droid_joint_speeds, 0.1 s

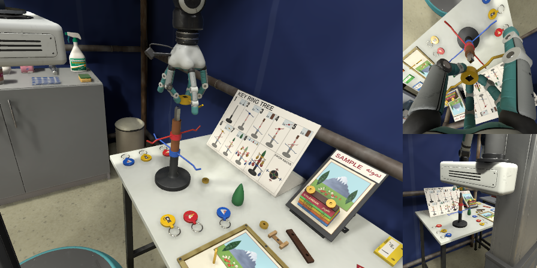R joints 22 24 128 4 26 -22, 449 -152 1067, 5 1 -100, 100 -5 5, 31, tips 0 -24 146, 92 -30 144, 14 18 146, -14 19 146, -90 -29 145. Torso joints 879. Base. Camera 35 -673 1291, 62 64 -45, 76 -64 11

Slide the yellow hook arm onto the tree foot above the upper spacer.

[-0.09, -0.09, 0.22, 0.00, -0.22, 0.05, 0.90, 0.000, 0.000, 0.000, 0.000, 0.000, 0.000, 0.000, 0.000, 0.000, 0.000, 0.000, 0.000, 0.000, 0.000, 0.000, 0.000, 0.000, 0.000, 0.00]
